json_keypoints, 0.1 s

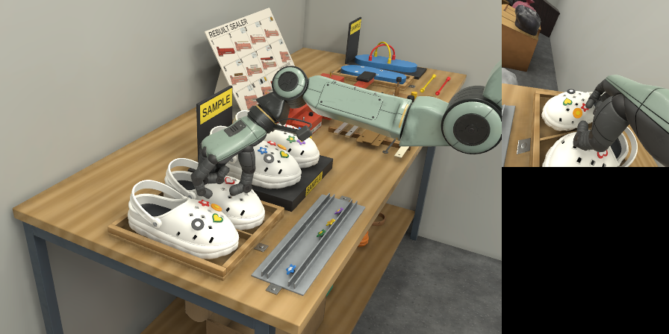R 678 248 78, 10 14 -99, 48 86 17, 20, tips 22 29 129, 22 84 135, 8 52 89, -14 49 80. Base. Camera 76 963 644, 52 -71 -47, -80 -60 2
{"arm": {"points": [666.1, 231.2, 196.2, 668.2, 230.8, 74.5, 687.6, 265.3, 81.4], "thumb": [22.2, 28.8, 129.0], "index": [21.9, 84.1, 134.8], "middle": [8.3, 52.2, 89.2], "ring": [-13.6, 48.7, 80.0]}, "base": [0.0, 0.0, 0.000]}

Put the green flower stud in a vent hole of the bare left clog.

{"arm": {"points": [659.9, 230.4, 202.4, 660.9, 226.5, 80.8, 682.6, 260.0, 86.6], "thumb": [22.4, 28.2, 129.0], "index": [22.7, 83.9, 131.2], "middle": [8.3, 52.2, 89.3], "ring": [-13.6, 48.7, 80.1]}, "base": [-0.1, 0.0, 0.000]}
